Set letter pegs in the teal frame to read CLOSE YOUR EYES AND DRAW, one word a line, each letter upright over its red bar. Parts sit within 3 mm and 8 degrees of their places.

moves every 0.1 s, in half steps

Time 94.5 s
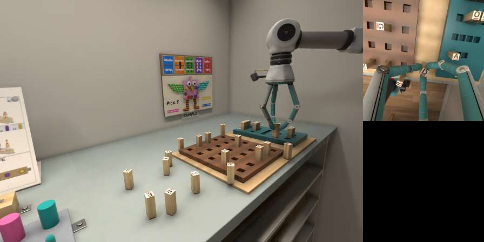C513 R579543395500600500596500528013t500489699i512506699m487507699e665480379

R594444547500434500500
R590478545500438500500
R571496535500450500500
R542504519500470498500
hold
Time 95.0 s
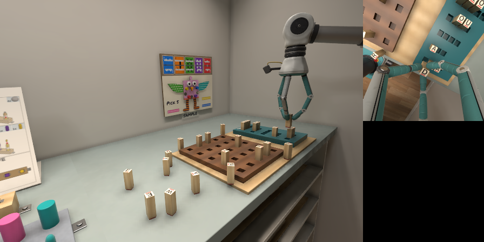C513 R595537403500600500579501562013t500489699i512506699m487507699e676480372

hold
hold
hold
R498512498502498498500m506499498
R496528498502496496500
R496542498e502506500
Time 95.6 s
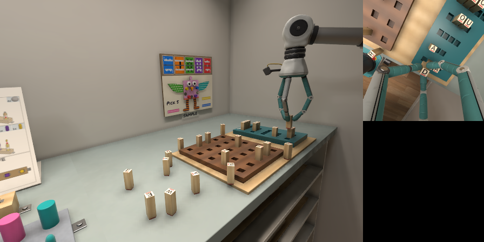C513 R595538403501600500578499563013t500490699i512506699m487507699e676481373

R498544498502496498500e504506498
R498540498e508506495
R500532496i494499498m505498499
R500526496
R500520496
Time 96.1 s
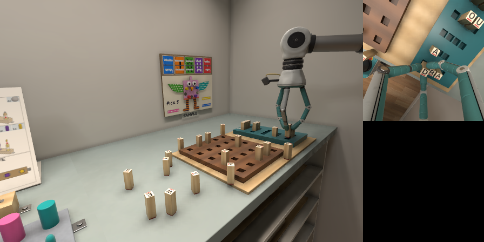C513 R595547403502600501576498565013t500490699i512506699m487508699e676482373

R500522498
R500524498m506498498
R500518498
hold
hold
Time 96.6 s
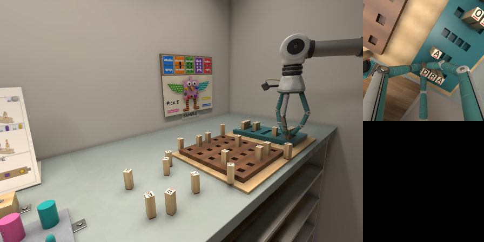C513 R595552403502600501576498565013t500490699i512507699m487507699e677483372

R500498496
hold
hold
Rt500501499i497499499m503499499
R500500498t500499500i499500500m500500501
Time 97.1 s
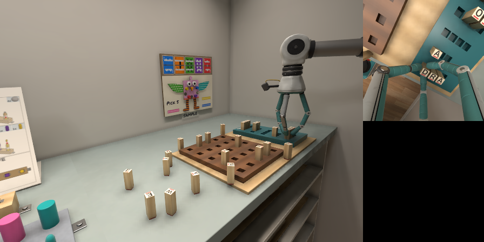C513 R595552403502600501576498565013t500490699i512507699m487507699e677483372

Ri501500500m499501500
Rt500498500i502501500m499501500
Rt500497500m498501499
Rt500497500i502502500m498502500
Rt500495500i502502500m497502500
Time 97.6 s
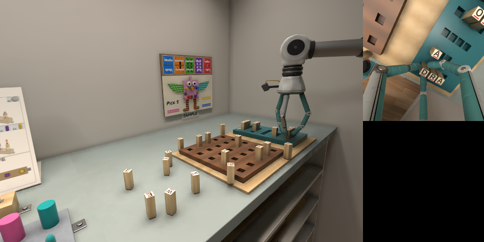C513 R595552404502600501576498565019t500486699i515508699m484509699e677483372

Rt500495500m499501500
R498490496
R498472496t500498501
R496452494
R487440489
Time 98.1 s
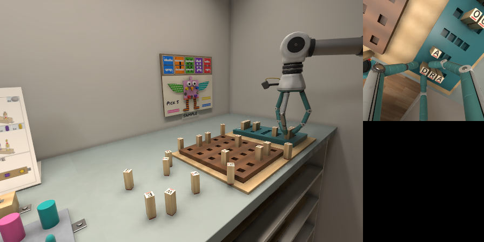C513 R595549403502600501576498565025t500481700i516509699m483510699e676482372

R470442476500502500500
R438460454500504500500
R407480431500506500500e435490537
R383492414500506500500e415488544
R371496405500506500500e399488548
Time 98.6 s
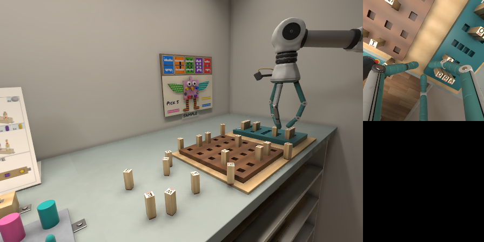C513 R582542395502600501578498563025t500481700i516509699m483510699e667480378

R366496402500506500500e387488546
R366498400498508502500e377490541
R366498400498508502500
R366498400500508502500
R366498400500506502500
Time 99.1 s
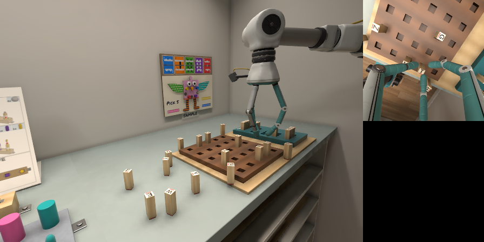C513 R555542375502600500581498559025t500481700i516509699m483510699e641477387

R366498402500506502500
R366498402500506502500e352490503
R366498402500508502500
R366498400500508502500
R366498400498508502500
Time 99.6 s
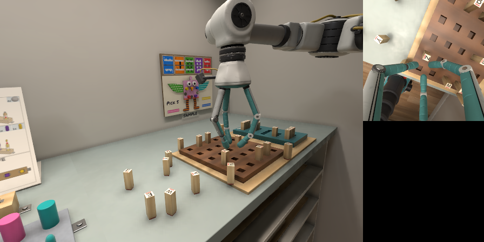C513 R528542356501600501584499555025t500481700i516509699m483510699e609475388

R366498400500506502500
R366498402500506502500
R366500402500506502500
R368502401500508502500
R368508401500508502500
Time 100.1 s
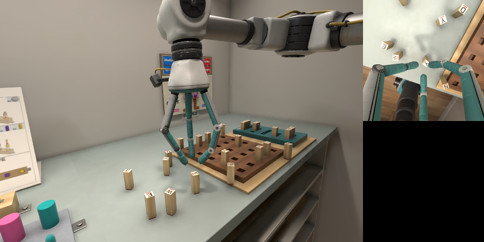C513 R500542337501600500586499551025t500481700i516509699m483510699e578475377

R377512407
R400514423500504502500
R428512443500504504500
R460508469
R483502485
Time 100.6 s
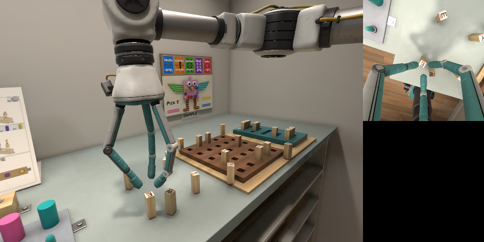C513 R481545323501600500588499547025t500481700i516509699m483510699e559476365

hold
hold
R500498498500500500500
hold
R500508498
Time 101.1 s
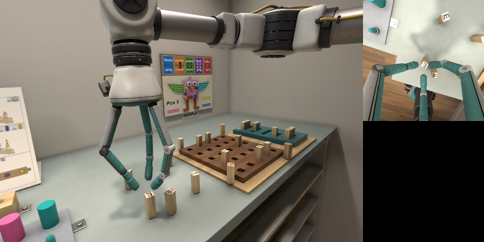C513 R480545322500600500588500547025t500481700i516509699m483510699e559476364

R500536498
R500560498500502500500
R500562498
R500546498t500504500i497498500m503498500
Rt500506500i496498500
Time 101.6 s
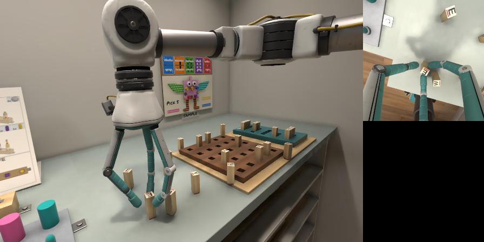C513 R480555322500600500589500546022t500483700i515509699m485509699e559481365

Ri496498500m503498500
Rt500503500i497498500m504498500
R500498498t500503499i496498499m504498499
Rt500503498i495497498m504498498
R500492498m504498498
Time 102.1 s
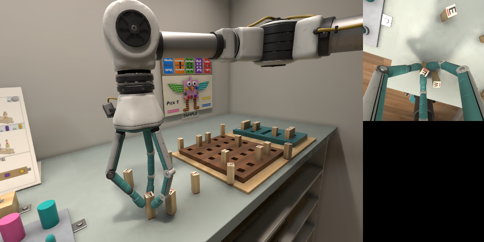C513 R480555323500600500589500546014t500489698i513506699m487507699e559481365

R500472496
R502446500500502500500t500501500i496499499
R510412505500508500500
R526394522502520500500
R554400548500540500500
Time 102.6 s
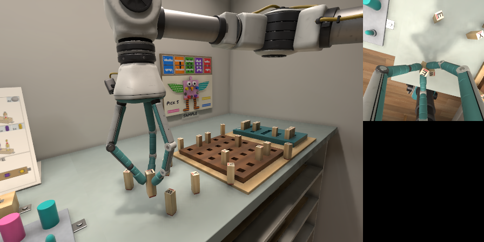C513 R482542325500600500591500541014t500489699i512506699m487507699e560475366

R580424576500562500500
R601456597500578498500m504499499e614472572
R610478608500586498500
R616492610500590498500
R616496610500592498500
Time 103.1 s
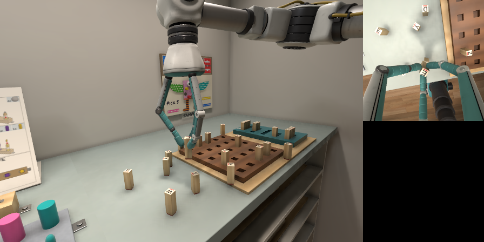C513 R503534345499600500599501487014t500489699i512506699m487507699e582469379

R616498610500592498500
R614498610500592498500
R614498610500590498500
R616498610500590498500
R617498612502590498500
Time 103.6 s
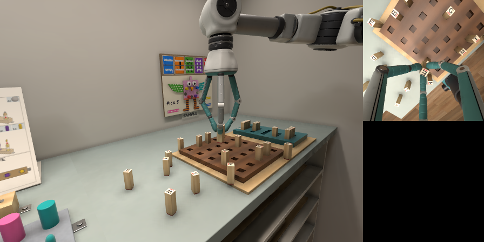C513 R527534368499600499572500430014t500489699i512506699m487507699e610470387

R616498610502592498500
R615498612502592498500e628500498
R614498610500592500500
R614496610500590500500
R616498610500590500500
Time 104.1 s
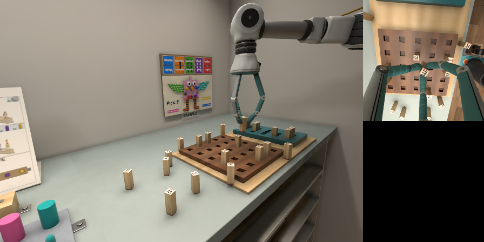C513 R550534390499600499516500401014t500489699i512506699m487507699e637471387

R617498612502590498500
R615498612502590498500
R614498610502590498500
R614500610500592498500
R614506610500590500500
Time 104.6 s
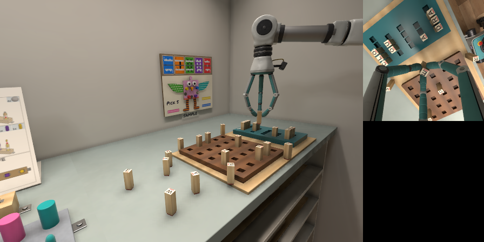C513 R574535413500600500454500411014t500489699i512506699m487507699e655474383

R608512602500584500500e555508480
R588514584502570500500
R565510559502550498500
R536504531502528498500
hold
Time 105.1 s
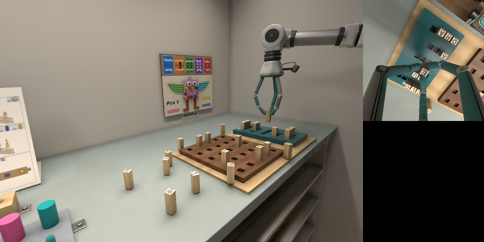C513 R589537428500600499423499437014t500489699i512506699m487507699e663475380

hold
hold
hold
R498512498498500500500
R498528498496498502500
R500542500
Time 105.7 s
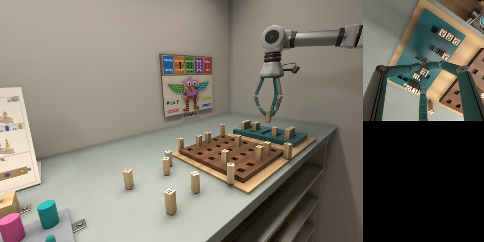C513 R589539428500600499422499437014t500489699i512506699m487507699e663475380

R500546498
R500540498
R500532496500500500500
R500526496
R500520496
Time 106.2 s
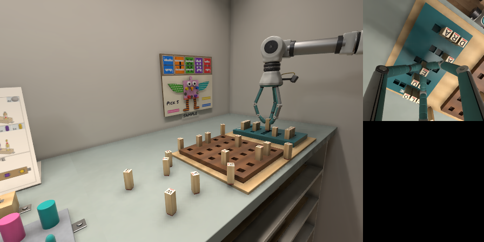C513 R589547428499600498423498436014t500489699i512506699m487507699e664478380

R500522496
R500524498i495499498
R500518498
hold
Ri496499499
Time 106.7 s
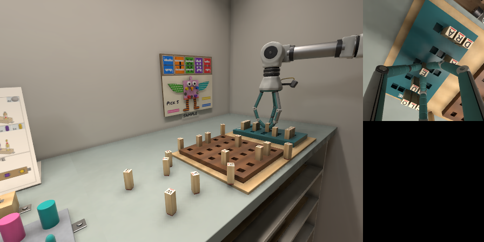C513 R589552428499600498423498436014t500489699i512506699m487507699e664480380

hold
hold
R500498496i498500500m502500500
R500500496t500499500i499500500m499500500
Ri501500500
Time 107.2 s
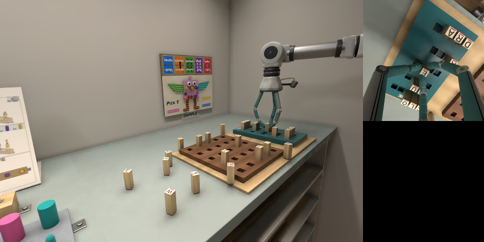C513 R589552428499600498423498436015t500489699i513507699m486507699e664480380

Rt500498500i501501500m499501500
Rt500497500i502501500m498501500
Rt500497500i502502500m498502500
Rt500496500
Rt500496501i502501500
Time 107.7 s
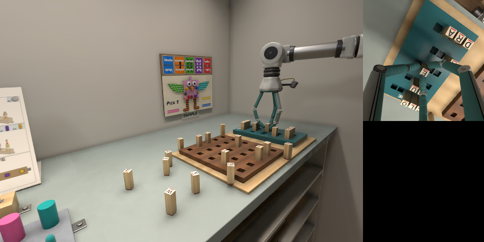C513 R589552428499600498423498437022t500484699i515508699m484509699e664480380

R498486498i501501500
R498464498i501501500
R488444495t500499500
R471434488
R440444476
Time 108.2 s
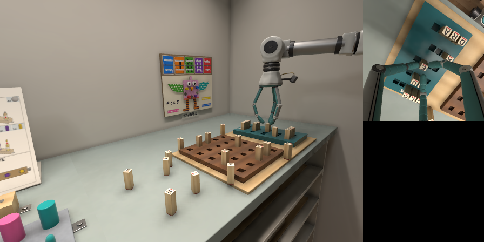C513 R588546428499600498423498437025t500481699i517510699m483509699e663478380

R407464465e440482523
R378482455e420486528
R362492450502502498500e404486529
R356496449e394490528
R354496449
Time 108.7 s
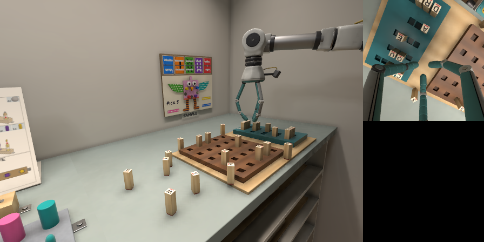C513 R565541421500600498422499437025t500481699i517510699m483509699e646474385

R354498449
R356500449502500502500
R356504449
R358510448
R372512453502502500500
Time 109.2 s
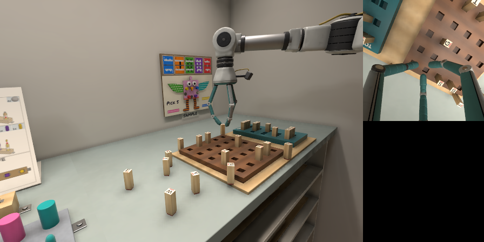C513 R536542411500600499422499437025t500481699i517510699m483509699e622474388

R397514462
R432510473
hold
R487500493
hold
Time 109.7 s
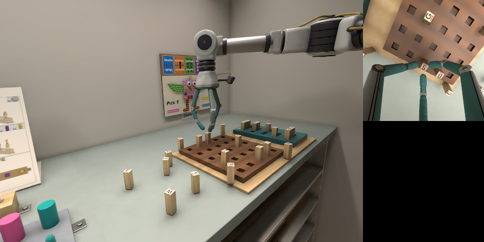C513 R522544406501600500422500438025t500481699i517510699m483509699e609475387

hold
R500518498
R500536498
R500544498
R500538498t500502500i498499500m502500500
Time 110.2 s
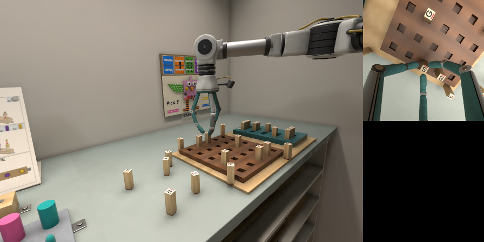C513 R522548406500600500422500438025t500481699i517510699m483509699e609477388

Rt500505500i496498500m504499500
R500508496
Rt500504500i496498500m503498500
Rt500501500i499499500m500499500
Rt500503499i495497498m504497499
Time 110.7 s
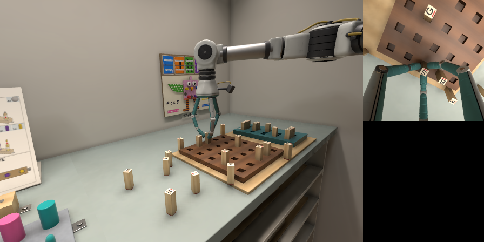C513 R522552406500600500422500438017t500486699i513507700m486508699e609478388

R500494496
R500476496t500503499i494497498m506498498
R502452500
R515420509i495498499
R532402524m505498499e522454498
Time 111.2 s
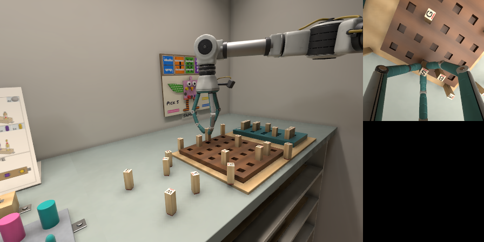C513 R522548406500600500422500438014t500488699i512506699m487507699e609476388

R564412545e548460500
R591438567e566476503
R612468582e581492504
R619486589
R621494589
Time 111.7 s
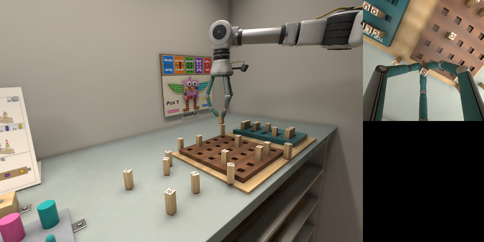C513 R537534418500600500422500438014t500488699i512506699m487507699e623470388

R621498589
R621498589
R621500589
R621506589i494499498
R617512584502498498500
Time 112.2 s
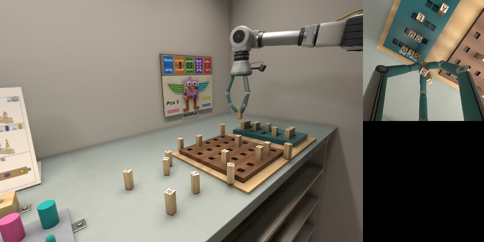C513 R564535439500600499422499438014t500488699i512506699m487507699e637472387

R598514571
R572512553
R540506529502500500500
hold
hold
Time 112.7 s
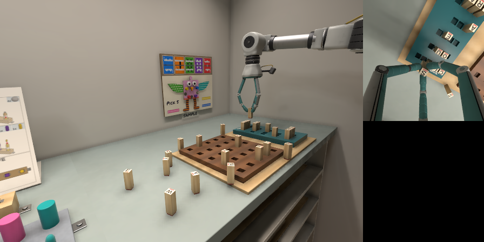C513 R578537449500600500422500437014t500488699i512507699m487507699e642474386

hold
Ri495498498
hold
R500504496500496502500
R500520494502492506500i495498499
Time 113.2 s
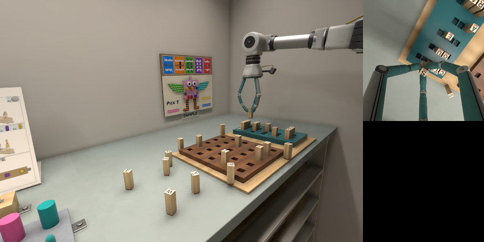C513 R578538449500600500422500437014t500488699i512506699m487507699e642474386

R502534494502490506500
R502544494
R500542496
R500536496500498502500
R500528496
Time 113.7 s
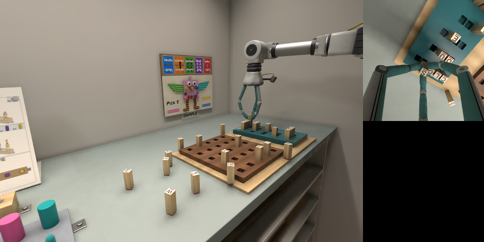C513 R578546449497600501425499434014t500488699i512506699m487507699e645478386

R500522496
R500520496
R498524496
R500522498m506499498
hold
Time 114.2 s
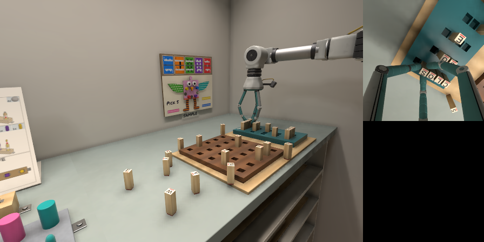C513 R578551449497600501425498433014t500488699i512506699m487507699e645480386

hold
hold
Rm505498498
hold
Rt500501500i496499499m504499499
R498498496i499500500m501500500
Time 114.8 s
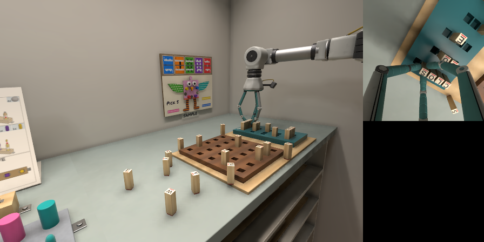C513 R578552449497600501425498433014t500488699i512506699m487507699e646480386

Rt500499500i501500500m500501500
R498500496t500498500i501501500m499501500
Rt500497500i502501500m498501500
Rt500497500i502502500m498501500
Rt500497500i502502500m497501500
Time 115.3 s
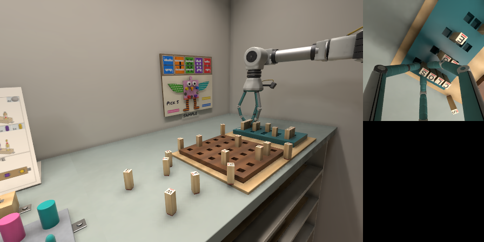C513 R578552449497600501425498433020t500485699i515508700m485508699e645480386

Rt500497500i502502500m499501500
Rt500497500m499501500
R500484496
R500464496
R494446494500504500500e490476501
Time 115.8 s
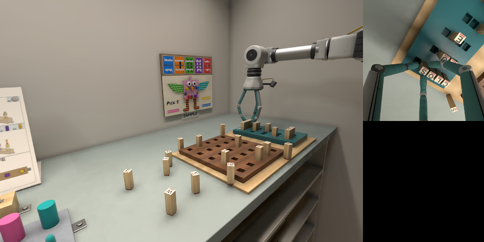C513 R578550449497600501425498433025t500481699i517510700m483509699e645480386

R481438491500510500500t500500501
R451448482500524498500
R408468471500542496500
R370490457498560496500
R344506451498572496500
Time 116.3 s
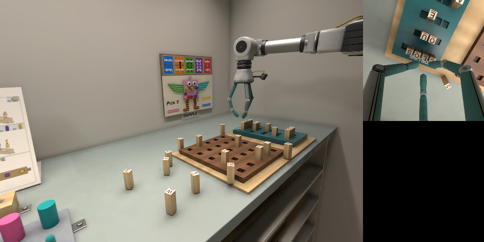C513 R563543445498600501411499454025t500481700i517510700m483509699e636475388

R352512453498570496500
R379512459500558498500
R420508472500540498500
R459504483500522500500
hold
